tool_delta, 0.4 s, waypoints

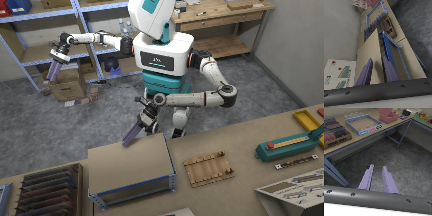R -705 729 902, -44 64 -63, -82 0 57, 28. L -201 777 473, -66 52 -54, -20 58 79, 34. Base. Camera 1835, -3 75 66, 100 4 0

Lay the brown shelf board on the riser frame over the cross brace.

R500500500 L499509500500500500499 B500500500
